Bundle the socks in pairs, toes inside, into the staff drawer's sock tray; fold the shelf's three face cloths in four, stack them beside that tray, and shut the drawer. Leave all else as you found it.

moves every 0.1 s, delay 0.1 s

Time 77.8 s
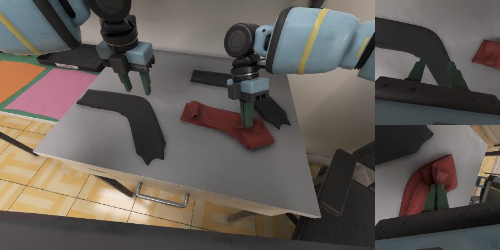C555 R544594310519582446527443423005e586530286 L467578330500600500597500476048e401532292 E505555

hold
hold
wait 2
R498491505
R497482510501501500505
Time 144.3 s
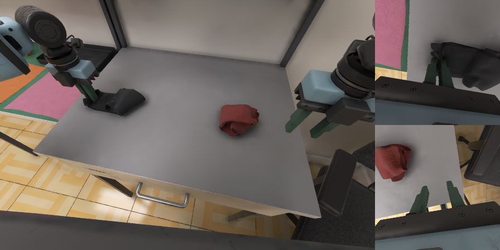C555 R562574292500600500597500474040e629524254 L423595340501600500598499480008e378543276 E505555

L512481498502500507500
L514481498501501508500
L515483498501501508500
L516485497501501507500
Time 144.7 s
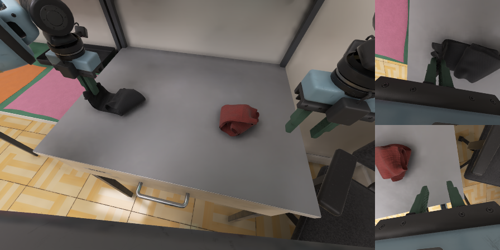C555 R562574292500600500597500474040e629524254 L428586339491600502597510479008e382539280 E505555

L516488497501501506500
L514491498501501505500
L510494499501500504500
L505497499
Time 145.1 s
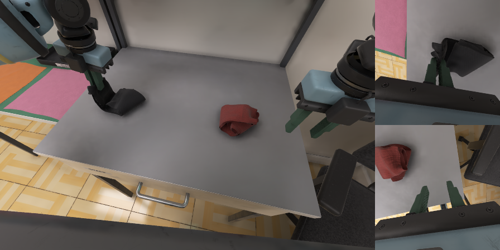C555 R562574292500600500597500474040e629524254 L434581338481598504596519478008e388536284 E505555

hold
hold
hold
L504500500501501502500
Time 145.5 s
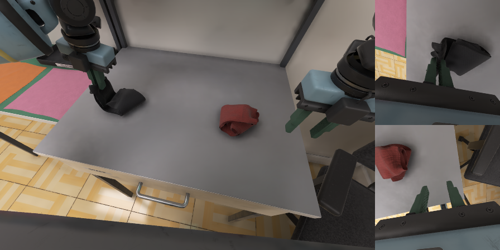C555 R562574292500600500597500474040e629524254 L436580338480598504595521479008e389536285 E505555

L509499500501501503500e508494505
L514499499501501505500e513493508
L516498499502502506500e516489509
L518499498502503507500e518485509
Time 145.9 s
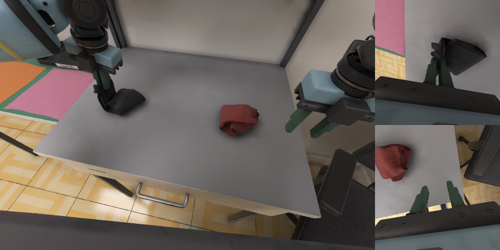C555 R562574292500600500597500474040e629524254 L440580338474596506594526477008e392534287 E505555

Re500500500 L519499498502502508500e521484510
L520502498502503508500e523485510
Re500500500 L520504498502504509500e525484509
L520506497503504509500e525486508
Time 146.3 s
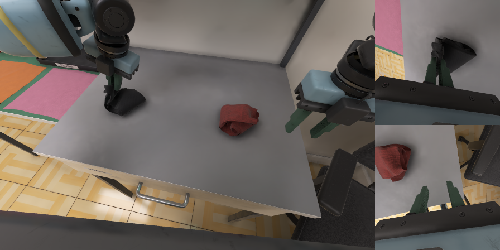C555 R562574292500600500597500474040e629524254 L448580337464593510589538475007e401528291 E505555

L519509497503503509500e527492509
L517512497502503508500e526494508
L514513498502503507500e524493506
L512514498502503506500e520497505
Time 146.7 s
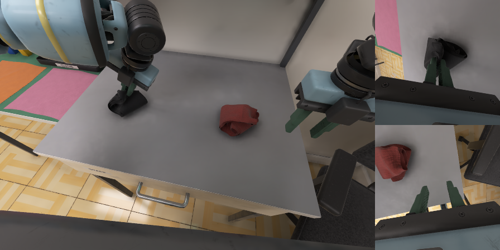C555 R562574292500600500597500474040e629525254 L456585336452587516582550472007e412523295 E505555

L510515498502503505500
L507512499502502504500
L504510499501501503500
L502506499
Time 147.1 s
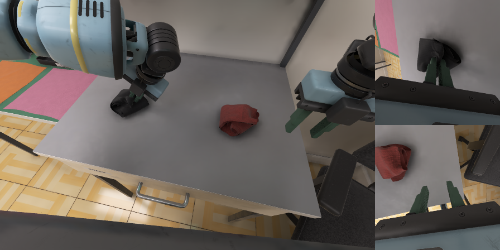C555 R562574292500600500597500474040e629524254 L460590335447582520577557471007e419524297 E505555

hold
hold
hold
L502501499
L505501498
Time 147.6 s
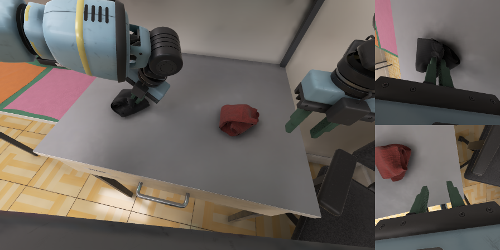C555 R562574292500600500597500474040e629524254 L460591335446582520577557471007e420524297 E505555

L506501498
L505501498
L503501498
hold
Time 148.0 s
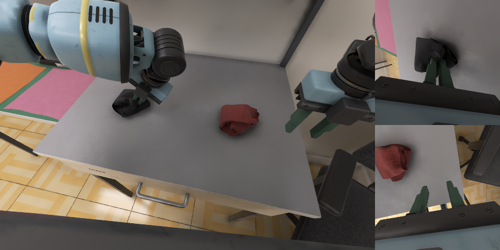C555 R562574292500600500597500474040e629524254 L462591334446582520577557471008e422525298 E505555

hold
hold
L500500500500500500504
hold
L500500500501500500515
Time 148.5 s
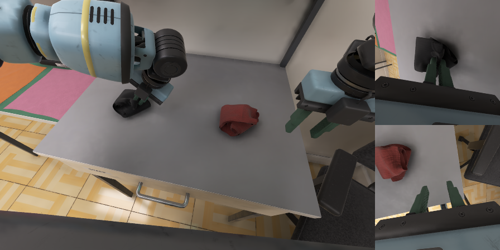C555 R562574292500600500597500474040e629524254 L462591334446582520577557471008e422525298 E505555

hold
hold
hold
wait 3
L507492499
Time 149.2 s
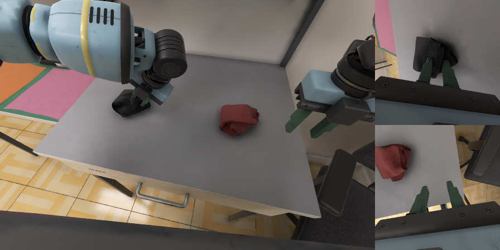C555 R562574292500600500597500474040e629524254 L462591334446582521577558471022e422525298 E505555

L512484497499500499505e510484498
L513477494499500498500
L510475491498499496506
L504476488496498491500
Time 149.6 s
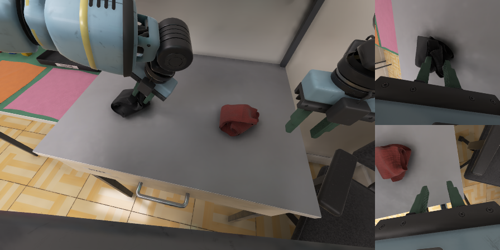C555 R562574292500600500597500474040e629524254 L466585332447583520577556471027e425520297 E505555

L496477485495497486505
L489481482495497484500
L486484480495496484500
L483489479495496485500
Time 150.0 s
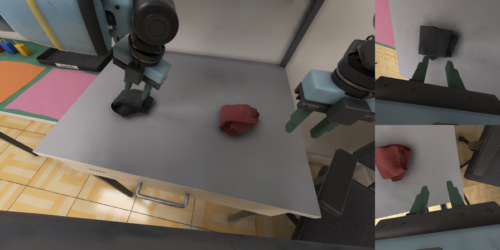C555 R562574292500600500597500474040e629524254 L465576326463592513587540471038e413516293 E505555

L480493478495496486500e456501480
L475496476495496487500
L470497475496496487503
L467498475497496488500
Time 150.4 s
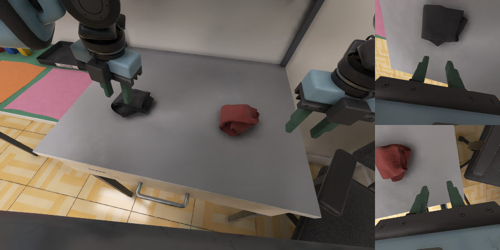C555 R562574292500600500597500474040e629524254 L457572316483598505595518474038e394517285 E505555

L467499477497496490500
L472499481497497493500
L478500486498498495500
L488500493499499497500
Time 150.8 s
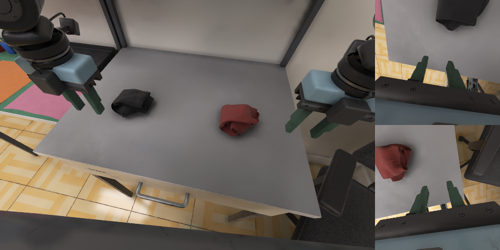C555 R562574292500600500597500474040e630524254 L443571307498600501598502479041e376523271 E505555

L496500498
L500500500
hold
hold
B495504498
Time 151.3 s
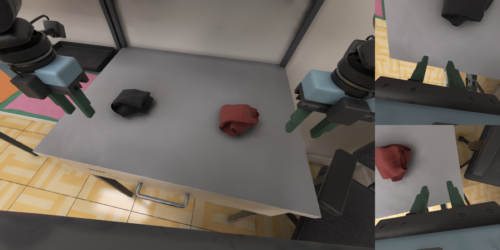C555 R562574292500600500597500474040e629524254 L440571305501600500598499479041e372525267 E505555

B485510495
B475517491
B466523488
B459529485
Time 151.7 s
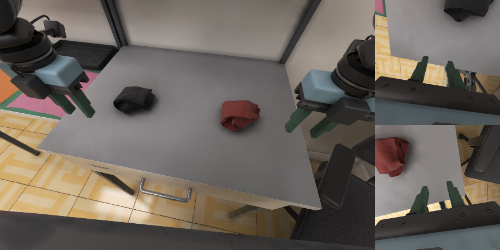C555 R562574292500600500597500474040e629524254 L440571305500600500598500479041e372524267 E505555

B453533484
B450535483
B450535482
B452534482
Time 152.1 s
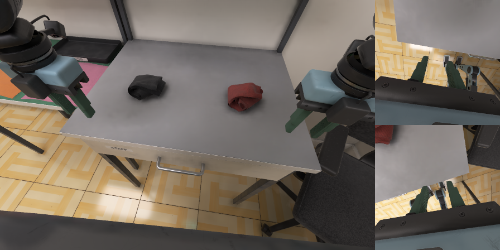C555 R562574292500600500597500474040e629524254 L440571305500600500598500479041e373524267 E505555

B455531484
B461527487
B469521489
B479515492
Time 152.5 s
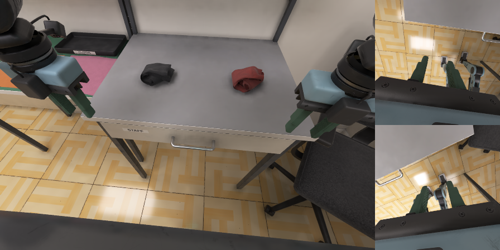C555 R562574292500600500597500474040e630524255 L440571305501600501598500479041e373525268 E505555

B489508496
hold
hold
hold
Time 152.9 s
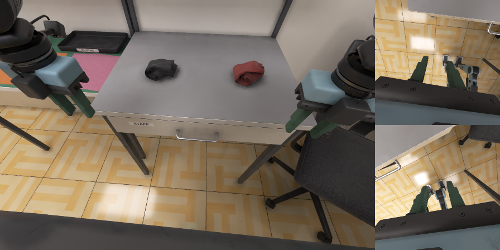C555 R562574292500600500597500474040e630524254 L440571305501600501598500479041e373525268 E505555

hold
hold
hold
hold
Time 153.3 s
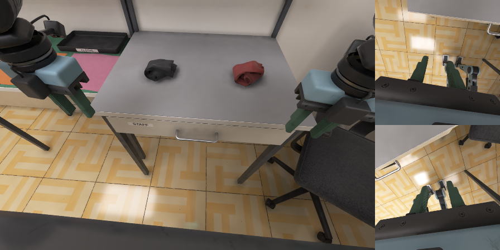C555 R562574292500600500597500474040e630524254 L440571305500600500598500479041e373525267 E505555

L504502497501503500500
L509503494503506501497
L514505492505509502500
L517507491506511502500
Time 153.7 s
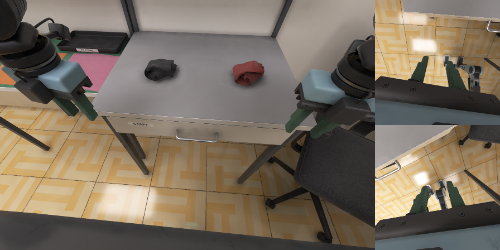C555 R562574292500600500597500474040e630524254 L443572303499600503596501474038e373524268 E505555

L520509490507513502500
L522510491507514502500
L524511492507515502500
L524512493508515503497e517496516
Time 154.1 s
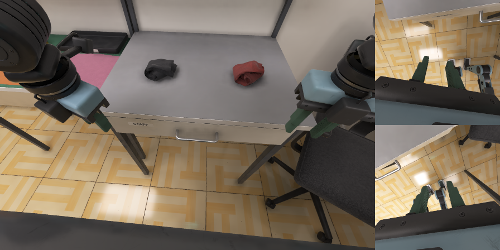C555 R562574292500600500597500474040e629524254 L452576299498599514589508456038e377524272 E505555

L524512494508515502500e520496516
L524513495508514502497e520499517
L525514496508514502500e521500518
L525514497508515502500
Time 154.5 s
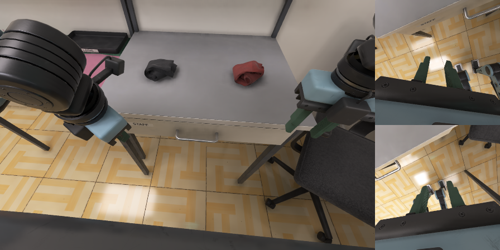C555 R562574292500600500597500474040e629524254 L462582297498596526577518439033e385523280 E505555

L525514499507515503500
L525515500507515503497
L525515501508515502500
L525515501508515502500
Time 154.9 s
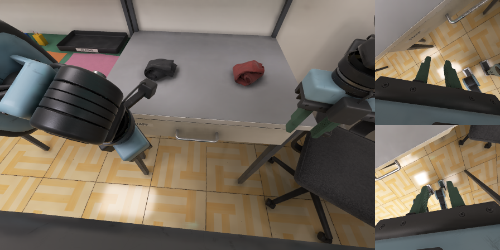C555 R562574292500600500597500474040e629524254 L473588296501593537561529426030e396524288 E505555

L525516502507514504500
L525517504506514507500e536503515
L526518506506514508500e537503514
L526519507507514507500e538506511
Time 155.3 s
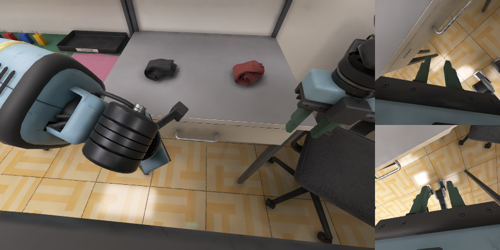C555 R562574292500600500597500474040e629524254 L484595298502589546541541419030e409527294 E505555

L526520509507513507500
L526521510506513507500
L526523512506514508500
L526522513506514508500
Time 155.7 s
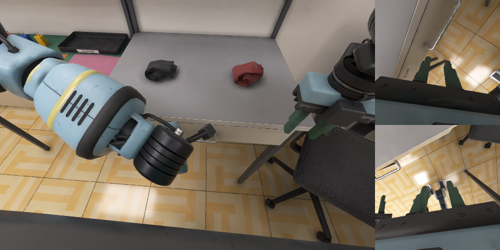C555 R562575293500600500597500474040e629525255 L495606302503584554519552417030e425531299 E505555

L524521513506513507500
L522519512505511506500
L518515510504509504500e520504501
L513511508503507503500
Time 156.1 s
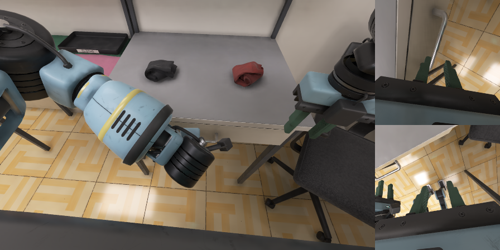C555 R562575293500600500597500474040e629525254 L505614308504580560499560420030e438536300 E505555

L507506505
hold
L500501499500500500500
hold
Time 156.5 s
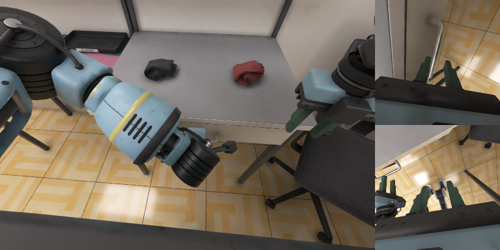C555 R562574292500600500597500474040e629524254 L508615309505579561494561421030e442535300 E505555

L500500500500500500497
L500501502
L500503503
L500505504
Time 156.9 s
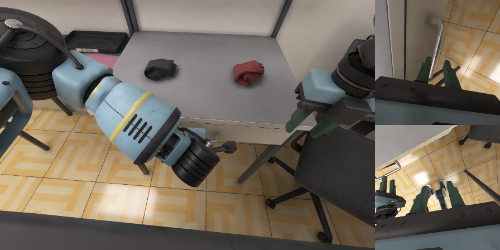C555 R562574292500600500597500474040e629524254 L508616310505579561494562421027e442535300 E505555

L500505504
L500504504
L500504504
L500504504
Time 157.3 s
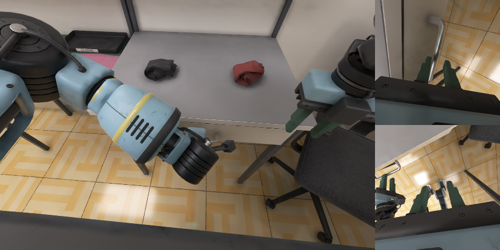C555 R562574292500600500597500474040e629524254 L508618311505579561493562421027e442537300 E505555

L501504504
L501504504
L500505503
L500505503
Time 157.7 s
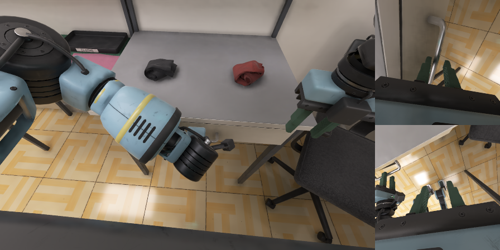C555 R562574292500600500597500474040e629524254 L508619313505579561494562421027e442538300 E505555

L500504504
L500504504
L500504504500501500500
L501505504
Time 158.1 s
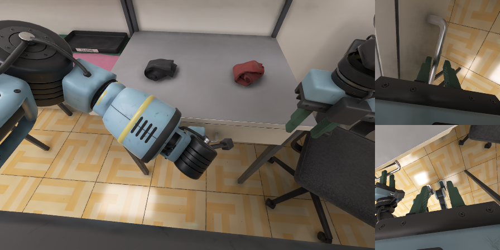C555 R562574292500600500597500474040e629524254 L508621315505579561493562421027e442539300 E505555

hold
L500501501
hold
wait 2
L500500500500500500492
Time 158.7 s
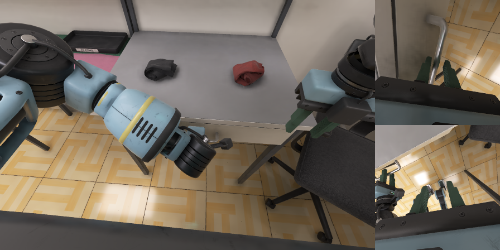C555 R562574292500600500597500474040e629524254 L508622315506579561493562422027e441540300 E505555

hold
hold
hold
L500501499500500500489
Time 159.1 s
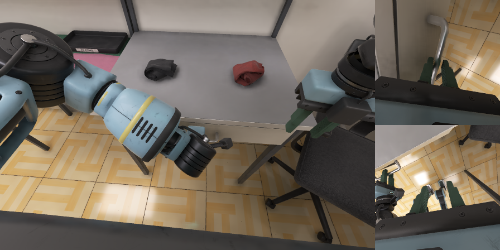C555 R562574292500600500597500474040e629524254 L508622316506579561493562422020e441540300 E505555

hold
hold
hold
L500503498499500501494
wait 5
L500503497
L500504495
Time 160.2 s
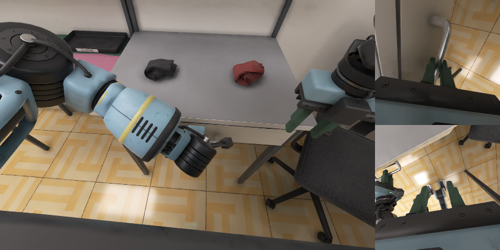C555 R562574292500600500597500474040e629524254 L508622316505578562494562422012e441540300 E505555

L499504492498500501500
L499504491497501501500
L499504491497501501500
L500505492
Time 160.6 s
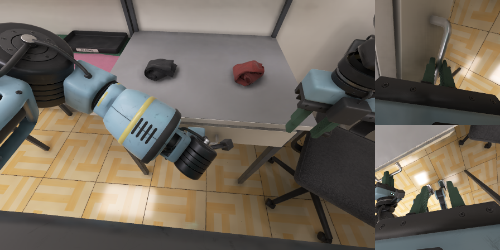C555 R562574292500600500597500474040e629524254 L508622314505579561494561421012e441540300 E505555

L500505492497500501500
L499505491
L499505491497501501500e502498500
L499505492
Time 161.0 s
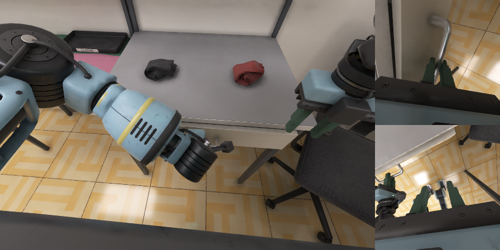C555 R562574292500600500597500474040e629524254 L508622312505580560494560420012e442540300 E505555

L500506492497501501500
L500506491
L500506491
L500506494498501501500
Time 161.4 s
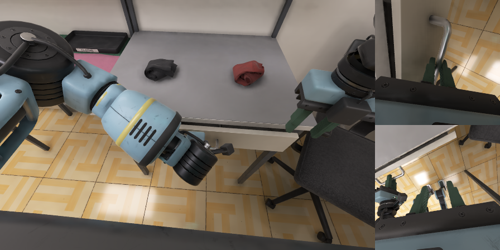C555 R562574292500600500597500474040e630524254 L508622309505581558493558419012e442540300 E505555

hold
hold
L500505493496501501500
L499505487494501501500
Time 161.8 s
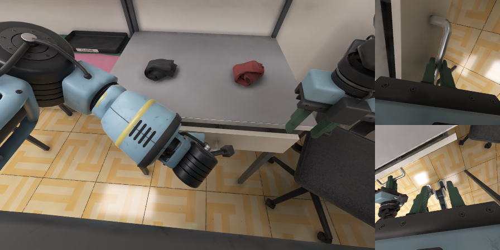C555 R562574292500600500597500474040e630524254 L508622308505581558493558419012e442540301 E505555

L499504480492501501500
L498503475490501502500
L498502471488501502500
L498502470487501502500e499500500
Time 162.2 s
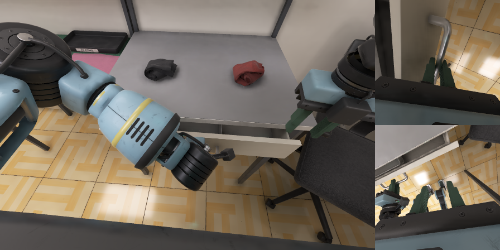C555 R562574292500600500597500474040e629524254 L507622301504587550493550413012e441540300 E505555

L498502469487501502500e499500500
L497502468487501502500e499502500
L497502467487501501500
L498502468487501501500
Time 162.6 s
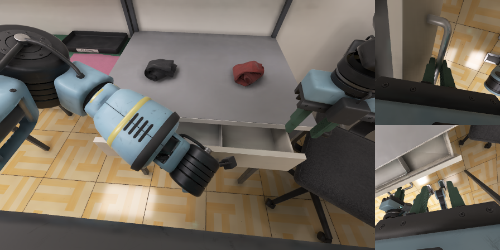C555 R562574292500600500597500474040e629524254 L506623289503594533492533406012e440541300 E505555

L498502468487501502500
L497501468487502502500
L497501468489502501500
L497501469490501501500e502505500
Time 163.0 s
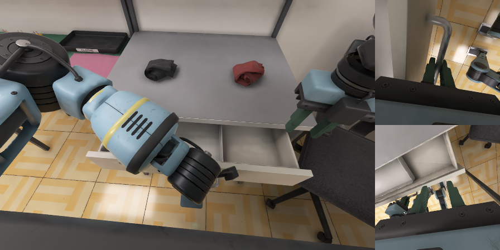C555 R562574292500600500597500474040e629524254 L505623277501599516492516402012e439543300 E505555

L498501471490501502500
L498501474492502502500
L498501479494502501500
L499501484495502501500
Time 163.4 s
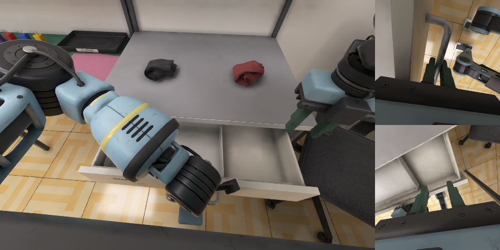C555 R562574292500600500597500474040e629524254 L504623265500600503492503400012e440546300 E505555

L499500491
L500500496
L500500499499501500500
hold
